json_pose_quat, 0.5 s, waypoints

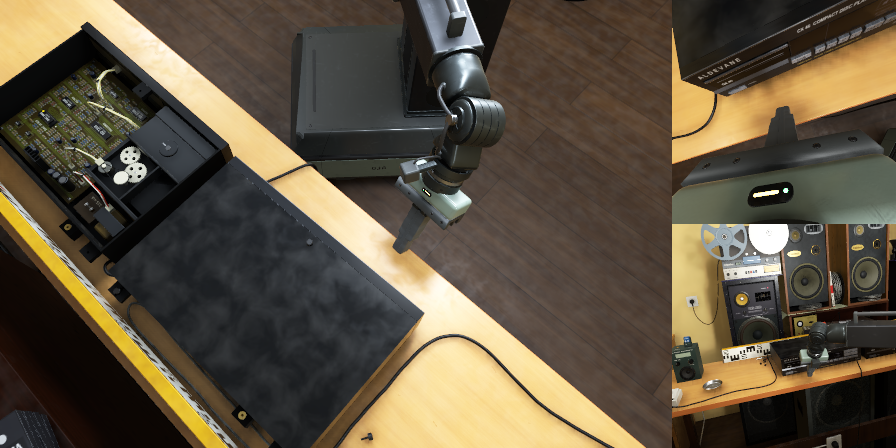R 22 778 40, 35 38 -85, 63 -77 -8, 0. Camera 125 1115 910, 1 -40 -92, -100 2 -2
{"arm": {"position": [0.022, 0.778, 0.040], "rotation": [0.128, -0.911, -0.312, -0.237], "gripper": 0.000}}

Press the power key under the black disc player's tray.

{"arm": {"position": [0.001, 0.843, 0.027], "rotation": [0.107, -0.889, -0.399, -0.195]}}
